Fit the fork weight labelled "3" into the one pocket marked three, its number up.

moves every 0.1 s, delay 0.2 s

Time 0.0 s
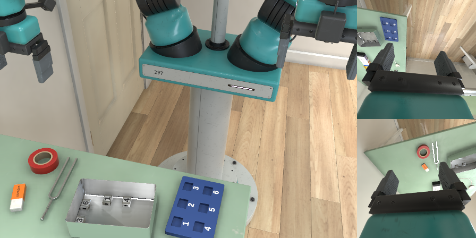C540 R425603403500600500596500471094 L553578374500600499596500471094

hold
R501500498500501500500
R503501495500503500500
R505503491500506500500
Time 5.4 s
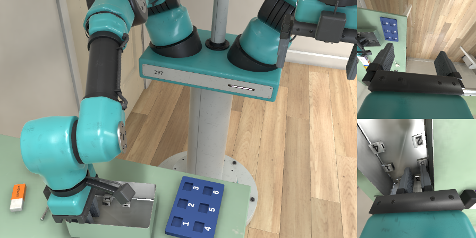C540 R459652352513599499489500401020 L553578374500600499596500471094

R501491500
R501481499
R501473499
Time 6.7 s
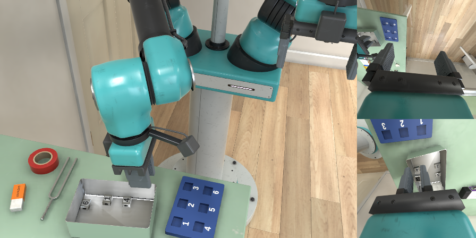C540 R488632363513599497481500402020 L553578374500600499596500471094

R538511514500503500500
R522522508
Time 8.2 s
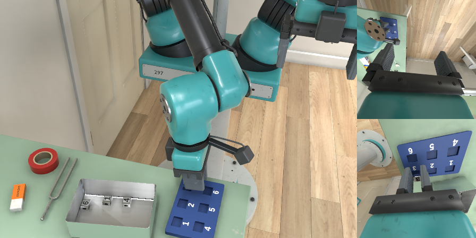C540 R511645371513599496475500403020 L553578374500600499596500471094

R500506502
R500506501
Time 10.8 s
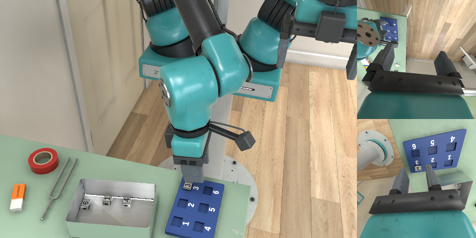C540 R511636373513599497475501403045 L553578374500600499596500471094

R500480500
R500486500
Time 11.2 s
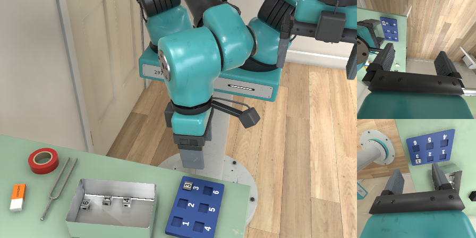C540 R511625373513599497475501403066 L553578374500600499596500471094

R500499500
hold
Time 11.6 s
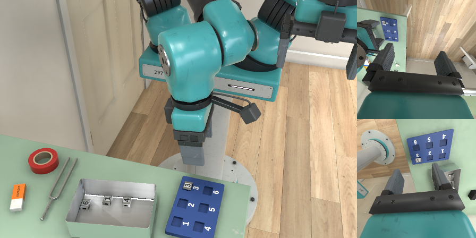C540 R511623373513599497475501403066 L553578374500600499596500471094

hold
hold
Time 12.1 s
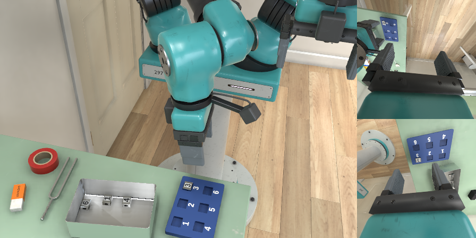C540 R511623373513599497475501403066 L553578374500600499596500471094

done
